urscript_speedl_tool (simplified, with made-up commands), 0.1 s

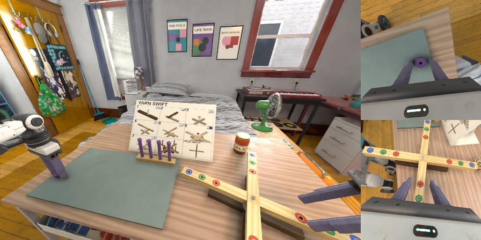R 351 363 186, -51 82 27, 47 0 88, 62. L -548 452 385, 0 100 -1, -94 0 34, 56. Base. Camera 476, 0 43 90, 100 0 0

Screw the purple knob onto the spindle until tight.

right: speedl(in_tool([0.000, 0.000, 0.000, 0.00, 0.00, 0.00]), a=5)
right: rq_move(131)
left: speedl(in_tool([0.000, 0.000, 0.000, 0.00, 0.00, 0.00]), a=5)
left: rq_move(208)
set_base([0.000, 0.000, 0.00])
